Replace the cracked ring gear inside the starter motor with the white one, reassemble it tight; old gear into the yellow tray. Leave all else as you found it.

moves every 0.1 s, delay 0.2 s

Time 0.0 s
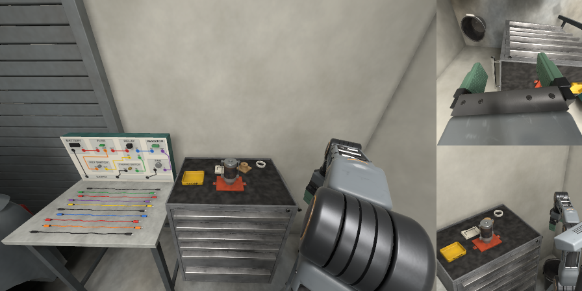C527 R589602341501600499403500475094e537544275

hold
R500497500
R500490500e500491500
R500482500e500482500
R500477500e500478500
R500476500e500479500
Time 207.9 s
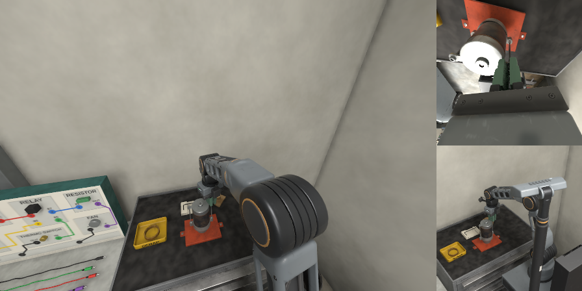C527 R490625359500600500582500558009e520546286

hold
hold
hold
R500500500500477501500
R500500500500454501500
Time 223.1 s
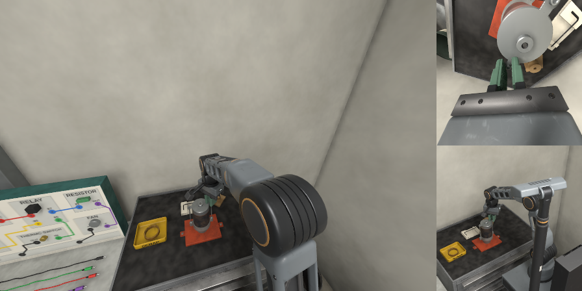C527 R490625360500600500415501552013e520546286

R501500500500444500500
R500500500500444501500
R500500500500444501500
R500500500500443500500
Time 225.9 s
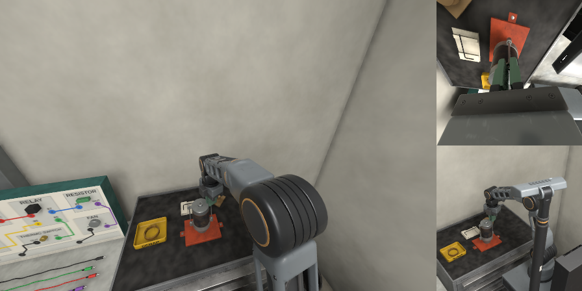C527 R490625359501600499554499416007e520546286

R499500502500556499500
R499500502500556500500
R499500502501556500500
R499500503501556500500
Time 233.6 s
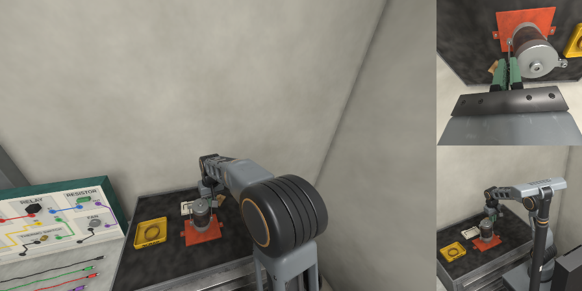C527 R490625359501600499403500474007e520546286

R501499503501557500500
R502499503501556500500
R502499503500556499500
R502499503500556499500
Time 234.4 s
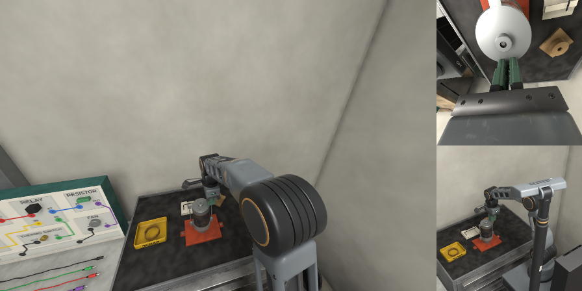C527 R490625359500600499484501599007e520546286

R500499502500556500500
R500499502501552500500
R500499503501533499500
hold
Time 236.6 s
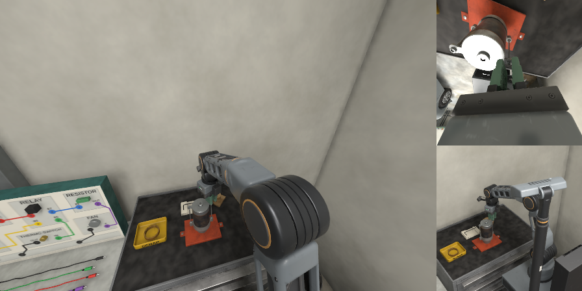C527 R490622360501600499570500572016e520546285

R493497498500446500500
R493497498500445500500
R493497498500445501500
R492498498500445501500
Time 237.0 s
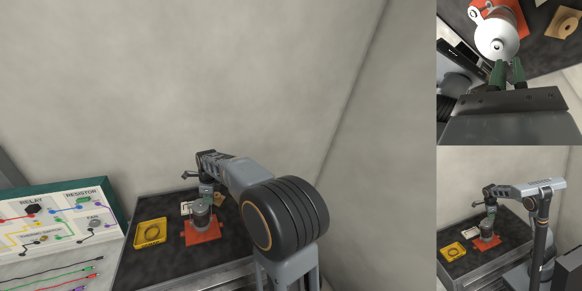C527 R487620359501600500501500600016e520546285

R492499498500444500500
R492500498500445500500
R492499498500444501500
R493499498500445501500
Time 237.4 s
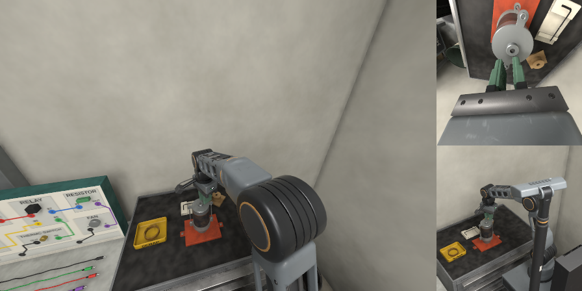C527 R484619358501600500427501569016e519546285

R492499498500445500500
R492500498500445500500
R492500498500444500500
R492500498500444501500
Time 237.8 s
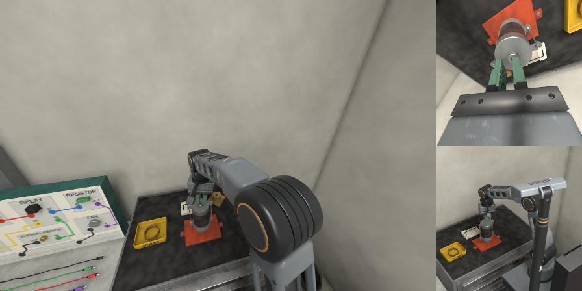C527 R480619357501600500400501494016e518546285

R492500498500445501500
R492501498500445500500
R493501498500444500500
R493501498500444500500
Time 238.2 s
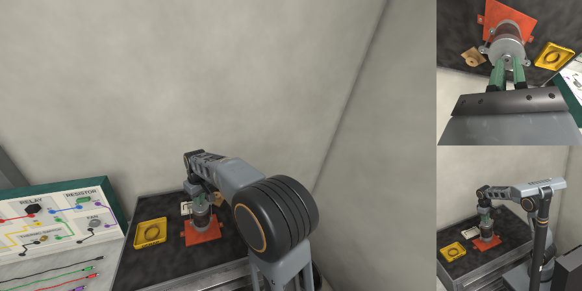C527 R477619356501600500436500423016e517547285

R492501498500445501500
R492501498500445501500
R492502498500444500500
R493502498500445500500
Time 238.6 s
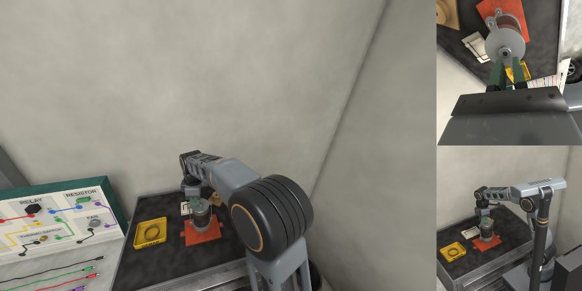C527 R473620355501600499514499401016e516547286

R492502498500445501500
R493503498500444501500
R493503498500445500500
R494504498500446500500
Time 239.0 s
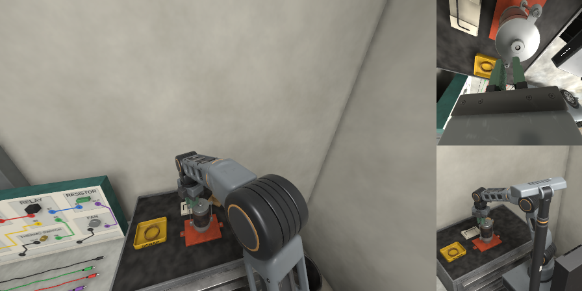C527 R470621354501600499582499443016e514547286

R494505498500449501500
R496505499500458501500
R498504500500469500500
R500505500500482500500
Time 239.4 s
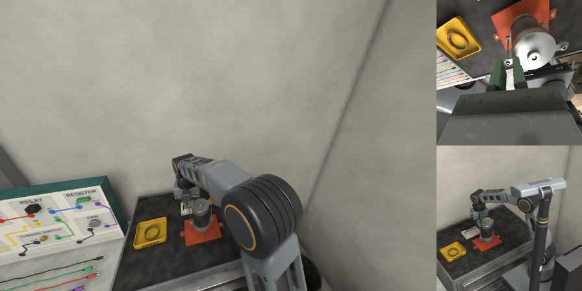C527 R467623354501600500599499516016e513548287

R500507500500493500500
hold
hold
hold
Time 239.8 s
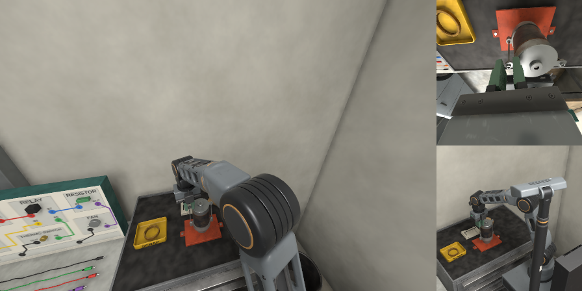C527 R467625354501600500592499538016e512548288

R501500500500500500484
hold
hold
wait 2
R501500500
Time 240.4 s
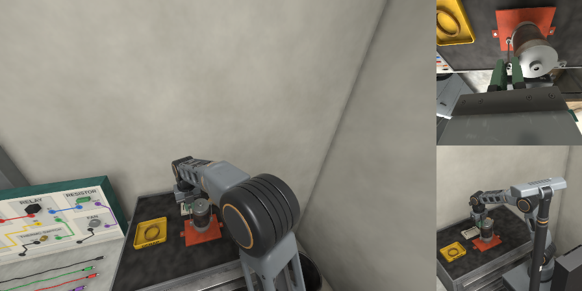C527 R467625354501600500592499538009e512548288

R501500500500504500500
R501500500500523500500
R501500500500544500500
R501500500500554500500
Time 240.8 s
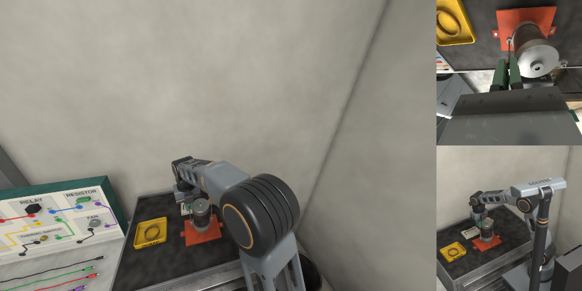C527 R467625354501600500593499536007e513548288

R501500500500556499500
R501500500500557499500
R501500500500556499500
R501500500500556500500
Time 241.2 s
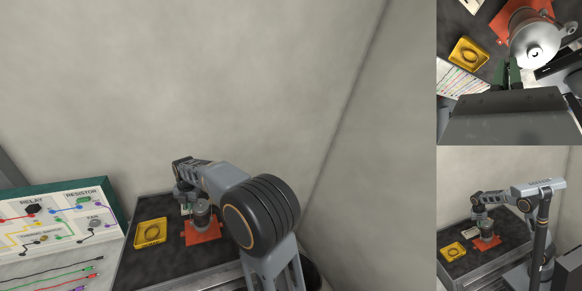C527 R467625354501600500594499465007e513548288

R501500500500556500500
R501500500500556499500
R501500500500557499500
R501500501500556500500
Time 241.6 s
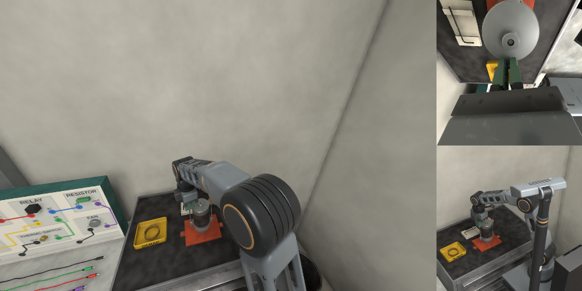C527 R467625354500600500537500407007e513548288

R501500501500557500500
R501500501500557500500
R501500501500557499500
R501500501500556499500
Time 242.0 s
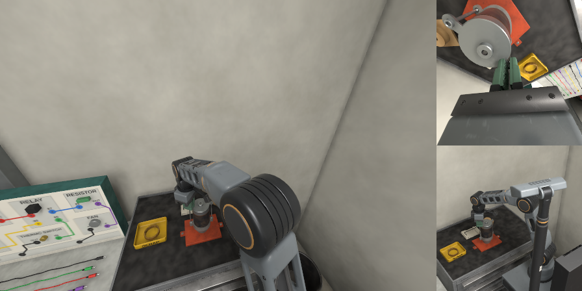C527 R467625354501600500456500410007e513548288

R501500501500556500500
R501500501500557500500
R501500501500556500500
R501500501500556499500
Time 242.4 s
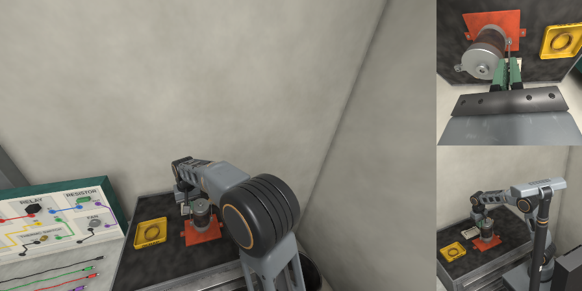C527 R467625354501600500404501473007e513548288

R501499501500557499500
R501499501500557500500
R501499500500557500500
R501499500500557499500
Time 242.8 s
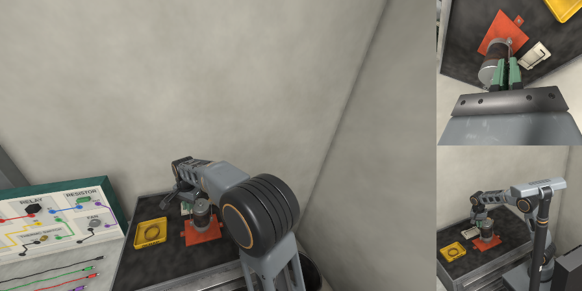C527 R467625354501600499415501553007e513548288

R500500500500556499500
R500500500501556500500
R499500500501557500500
R500500501500557500500
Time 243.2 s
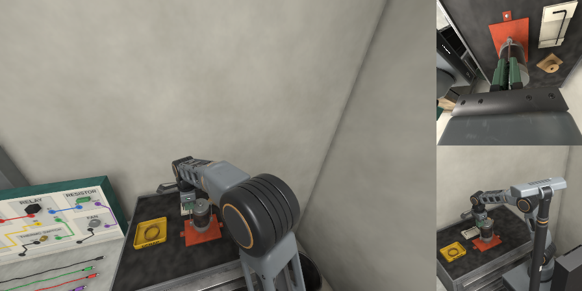C527 R467625354501600499483501598007e512548288

R500500501500553500500
R500500501500533500500
R500500501500512500500
hold
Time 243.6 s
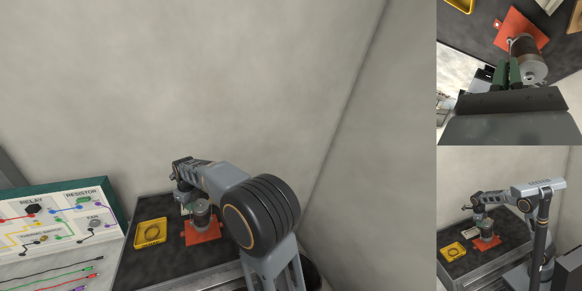C527 R467625353501600500560500580007e513548288

hold
R501500501500500500510
R501500501500500500506
hold
hold
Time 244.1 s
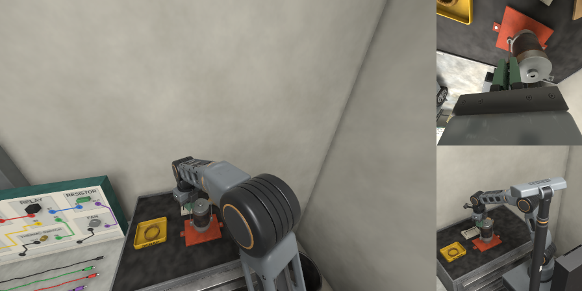C527 R467625353500600499569500573007e513548288

hold
hold
hold
hold
R500495500
